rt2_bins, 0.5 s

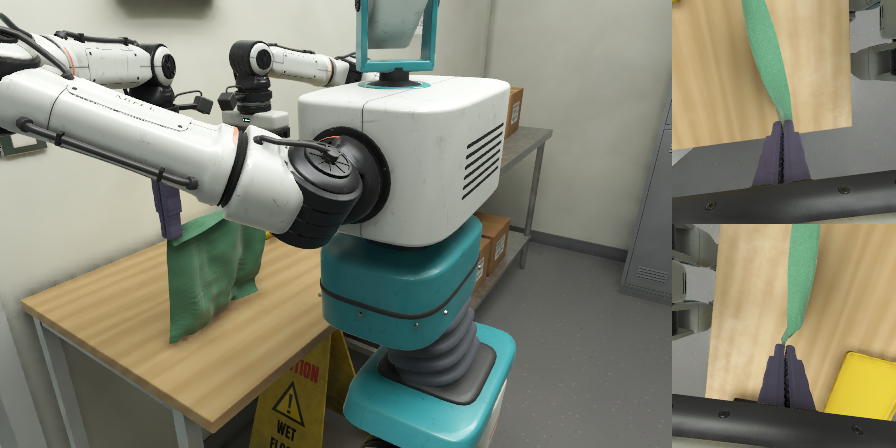R 386 -60 223, 1 0 -100, 100 1 1, 2. L 387 160 225, 0 0 -100, -100 5 0, 2. Base. Camera -230 632 536, 49 -78 -38, -85 -53 -1

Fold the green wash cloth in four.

0 83 116 155 128 128 121 255 87 118 154 128 128 128 253 128 128 128
